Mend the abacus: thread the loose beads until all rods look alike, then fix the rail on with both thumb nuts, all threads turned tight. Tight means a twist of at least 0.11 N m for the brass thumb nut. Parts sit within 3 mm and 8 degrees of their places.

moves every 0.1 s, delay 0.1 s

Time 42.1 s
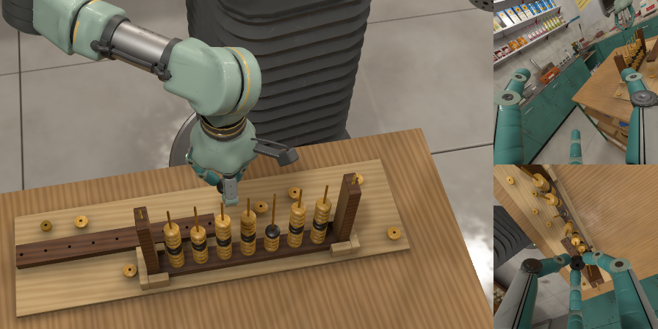C558 R501735381499600500424500435021t500483646i518510646m485508645e439674418 L633723440451507413413504549142t500582647i571459647m429459647e635774525

R543512512
R530510509
R519507506
R511504504
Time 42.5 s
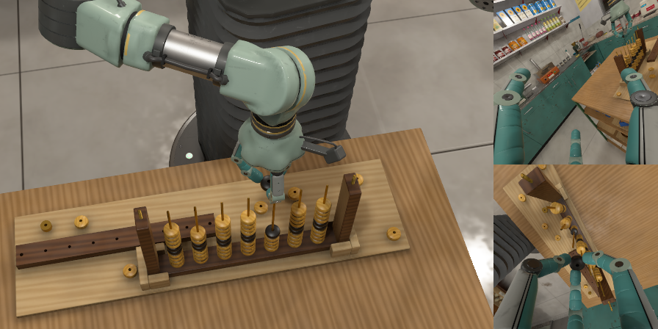C558 R516739385499600500424500435021t500483646i518510646m485508645e451676414 L634723440451507413413504549142t500582647i571459647m429459647e635774525

R507502503
hold
hold
hold
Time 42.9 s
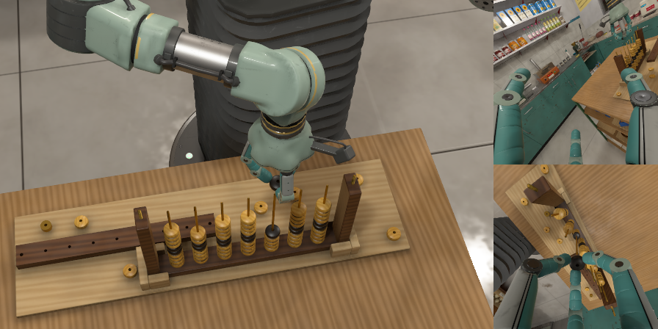C558 R519740385500600500424500435021t500483646i518510646m485508645e453677413 L633723440451507413413504549142t500582647i571459647m429459647e635774525

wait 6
R497500500
hold
hold
hold
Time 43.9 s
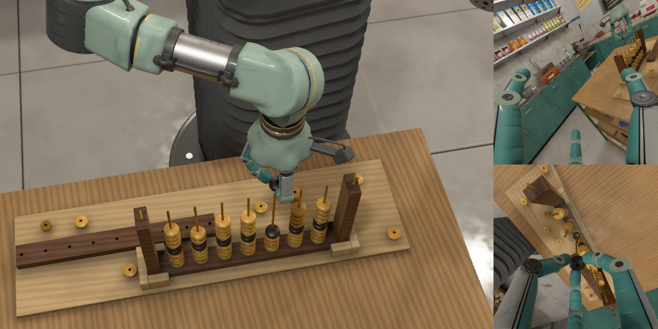C558 R518740385500600500424500435021t500483646i518510646m485508645e453677413 L633723440451507413413504549142t500582647i571459647m429459647e635774525

hold
R498504501
R497510502
R496515502
R496516502
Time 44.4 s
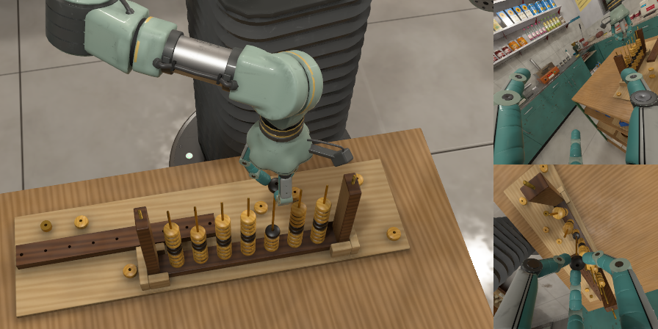C558 R518743385500600500424500435021t500483646i518510646m485508645e452679412 L633723440451507413413504549142t500582647i571459647m429459647e635774525

R497516501
R498515501
R499517501
R499519501t499504498i496496497m503499499
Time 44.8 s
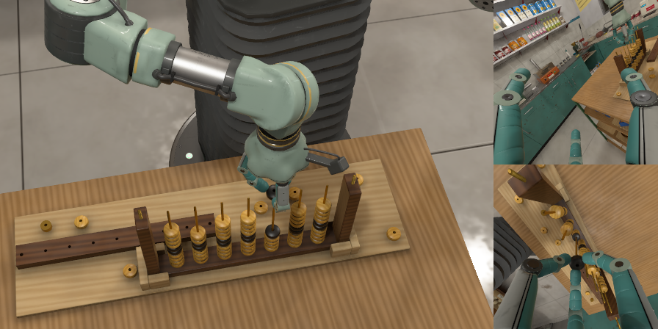C558 R517748385500600500424500435019t500483646i517509645m486508645e452681412 L633723440451507413413504549142t500582647i571459647m429459647e635774525

R498517501i497497499m503499500
R498513501i496499499
R499507500t500501500m502499499
R499504501t500496503i502503503m496502503
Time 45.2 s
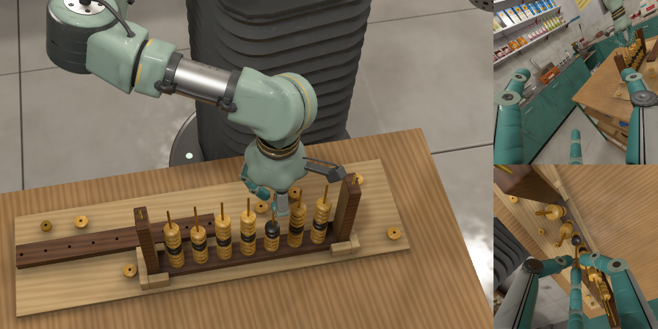C558 R517753385500600500424500435011t500486644i513507644m489507644e452684411 L633723440451507413413504549142t500582647i571459647m429459647e635774525

Rt500497502i502502502m499500501
Rt500502499i497499499m503498499
Rt500499501i501500501m498501501
R499499501t500498501
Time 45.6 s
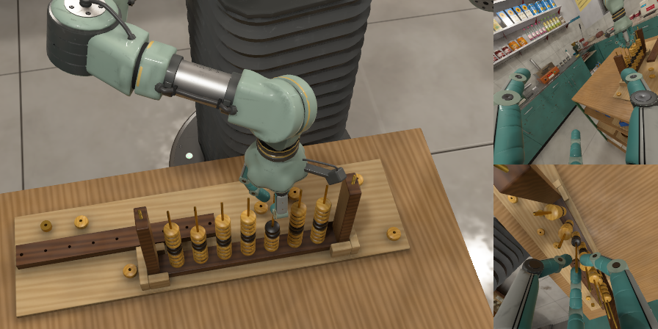C558 R517754385500600500424500435012t500486645i513508645m489507645e452685411 L633723440451507413413504549142t500582647i571459647m429459647e635774525

hold
hold
R499493501t500496500i504502500m496502500
R499485501t500492500i507504500m493504500
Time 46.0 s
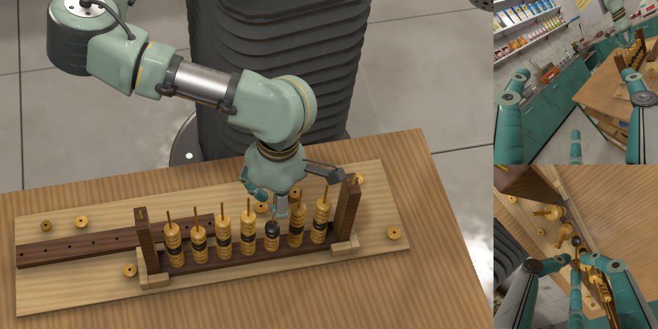C558 R517754385500600500424500435020t500482647i516509646m485509647e452685411 L633723440451507413413504549142t500582647i571459647m429459647e635774525

R499474502m493504500
R498468505
R496472517m498501500
R493483531
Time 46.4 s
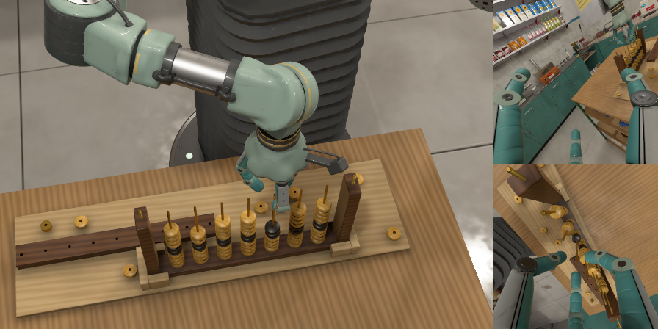C558 R517746386500600500424500435034t500475647i522512646m478513647e452681412 L633723440451507413413504549142t500582647i571459647m429459647e635774525

R491505543
R489525547
R491544542
R493554532
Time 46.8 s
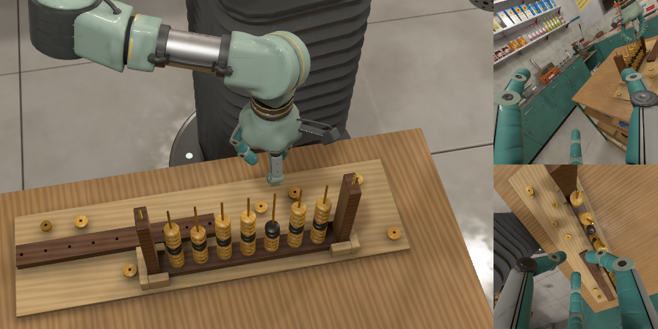C558 R515749399500600499424500435034t500475647i522512646m478513647e447680413 L633723440451507413413504549142t500582647i571459647m429459647e635774525

R495561522
R496564514
R498564508
R499561503
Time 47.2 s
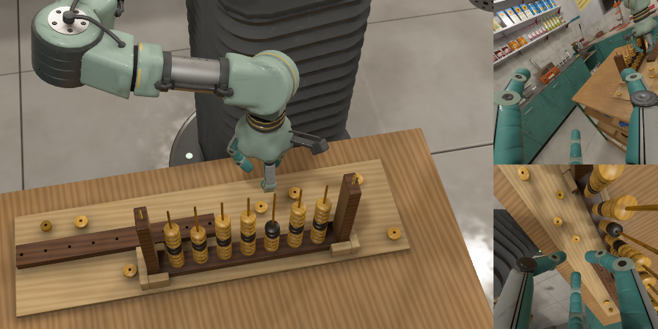C558 R514769406500600500424500435034t500475647i522512646m478513647e445692411 L633723440451507413413504549142t500582647i571459647m429459647e635774525

R499551500
R499539498
R500525498
R500515499
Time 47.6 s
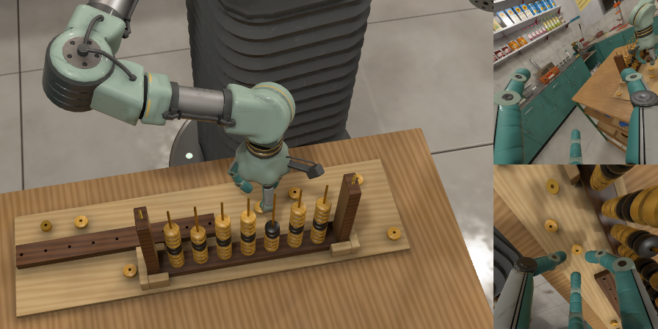C558 R513786406500600500424500435034t500475647i522512646m478513647e447704409 L633723440451507413413504549142t500582647i571459647m429459647e635774525

R500508500
R499504500
R499502500
hold
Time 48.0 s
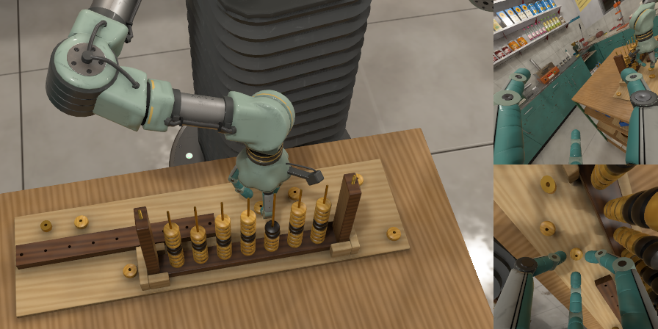C558 R514789406500600500424500435034t500475647i522512646m478513647e447706409 L633723440451507413413504549142t500582647i571459647m429459647e635774525

hold
R499499501
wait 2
R499505501
R499510501
R499516501
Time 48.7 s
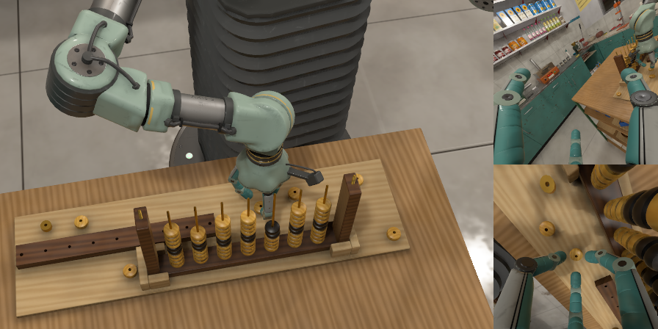C558 R514790406500600500424500435034t500475647i522512646m478513647e448707409 L633723440451507413413504549142t500582647i571459647m429459647e635774525

R499518500
R499516501
R499511501
R499506501
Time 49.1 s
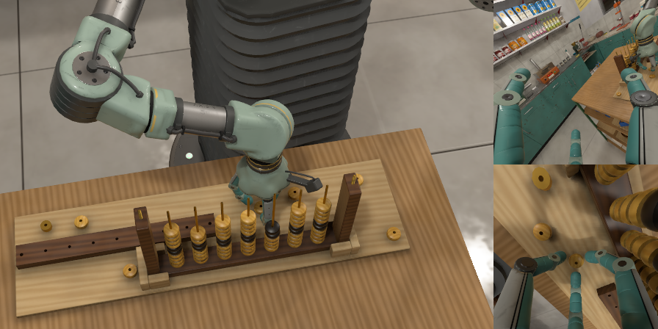C558 R514796406500600500424500435034t500475647i522512646m478513647e448711409 L633723440451507413413504549142t500582647i571459647m429459647e635774525

R499503501
hold
Rt500504500i497498500m503498500
Rt500505500i496498500m504498500
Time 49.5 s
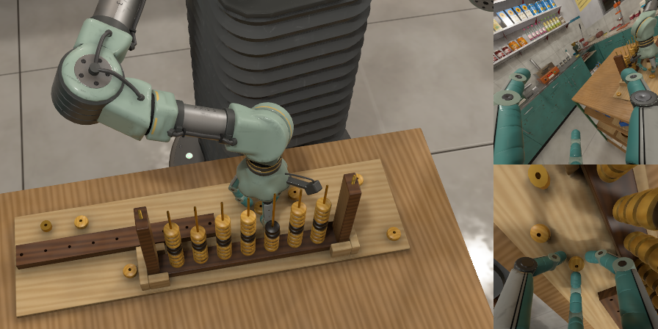C558 R514797406500600500424500435034t500475646i522512646m478513646e449712409 L633723440451507413413504549142t500582647i571459647m429459647e635774525

hold
Rt500505500i496498500m504497500
Ri496498500m504497500
Rt500503499i496498499m503498499
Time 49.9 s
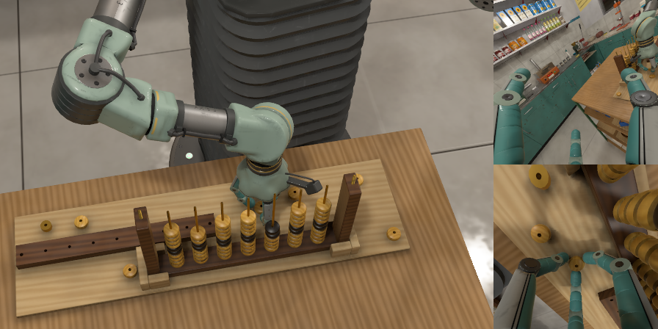C558 R514797406500600500424500435024t500481647i518510646m482510646e449712409 L633723440451507413413504549142t500582647i571459647m429459647e635774525

Rt500505498i493496497m506496497
hold
Rt500505498m506496497
hold
hold
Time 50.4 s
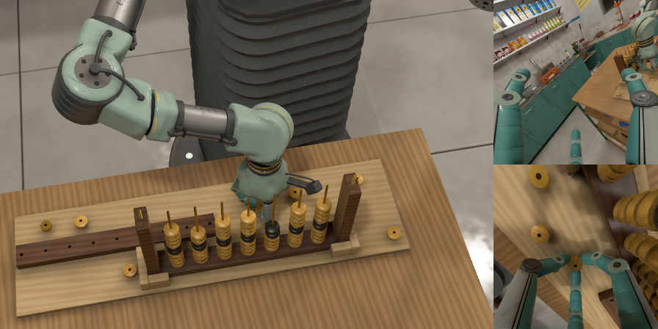C558 R514797406500600500424500435021t500482646i516509646m484509646e449712409 L633723440451507413413504549142t500582647i571459647m429459647e635774525

R498495502
R497488503
R497472505
R498457506
R499444505
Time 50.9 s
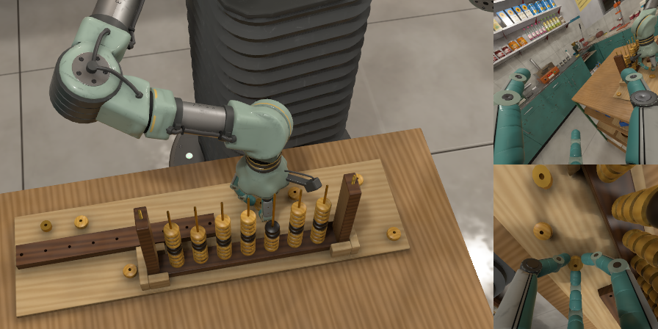C558 R513794406500600500424500435021t500482646i516509646m484509646e448710409 L633723439451507413413504549142t500582647i571459647m429459647e635774525

R499437502
R500434497
R501434492
R503435486
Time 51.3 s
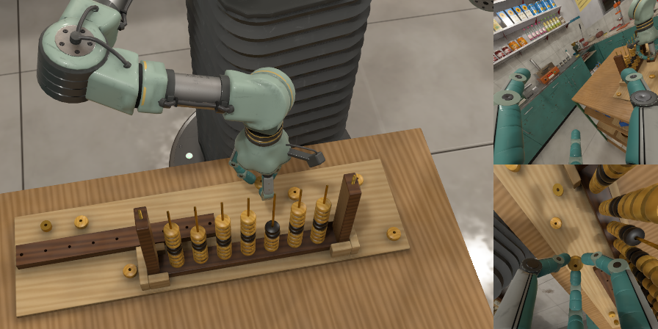C558 R513775407500600500424500435021t500482646i516509646m484509646e445698410 L633723440451507413413504549142t500582647i571459647m429459647e635774525

R504436480
R505439473
R506444467
R506455465
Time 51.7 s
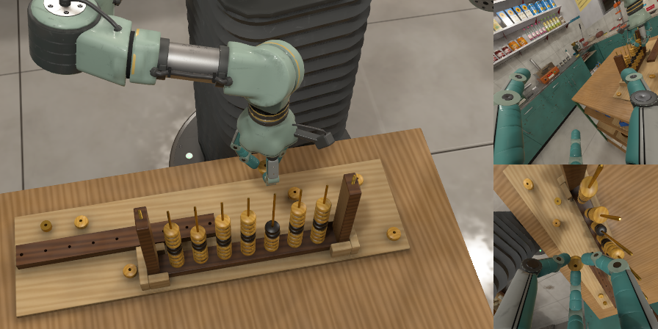C558 R515754401500600500424500435021t500482646i516509646m484509646e446685412 L633723440451507413413504549142t500582647i571459647m429459647e635774525

R506466466
R504479472
R503488479
R501494487
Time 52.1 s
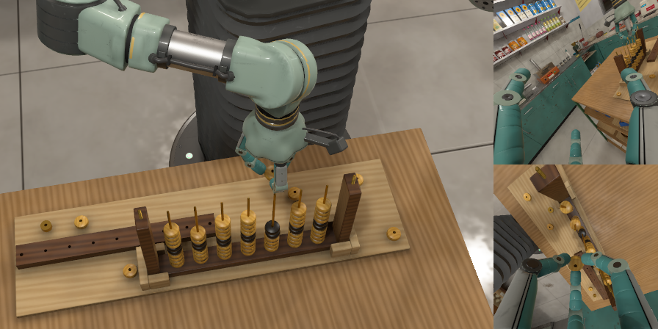C558 R517741389500600500424500435021t500482646i516509646m484509646e450678413 L633723440451507413413504549142t500582647i571459647m429459647e635774525

R501497492t500505498i495495497m506497498
hold
R499499498
R499499500
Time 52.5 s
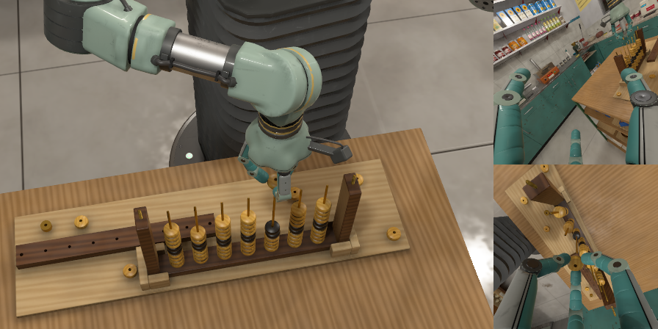C558 R518740385500600500424500435021t500482646i516509646m484510646e453677413 L633723440451507413413504549142t500582647i571459647m429459647e635774525

hold
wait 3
Ri494497497
hold
hold
